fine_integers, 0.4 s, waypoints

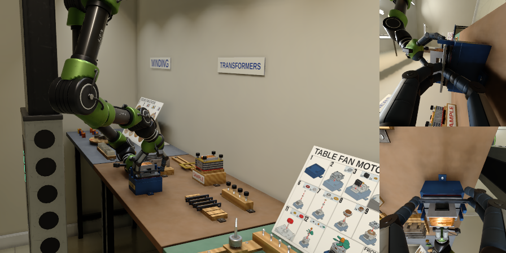R 263 -60 920, 0 26 -97, -99 -10 -3, 88, tips 0 -53 145, 12 49 147, -12 55 146. L 264 62 895, 0 -99 13, 1 -13 -99, 0, tips 0 8 144, 12 -7 145, -12 -7 145. Base. Camera -216 -1375 1340, 44 88 -17, 90 -44 2
26281,-6020,91968,-21823,19657,2599,8780,0,-5262,14534,1152,4919,14679,-1151,5537,14620,26404,6204,89498,61,20714,-23547,0,0,820,14403,1152,-679,14525,-1152,-662,14547,0,0,0

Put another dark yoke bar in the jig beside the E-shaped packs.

26379,-5674,91740,-21821,19660,2597,7237,0,-4893,14523,1152,4912,14679,-1152,4889,14711,26447,6294,89473,54,20709,-23554,0,0,832,14409,1152,-687,14530,-1152,-670,14552,-2,3,-1
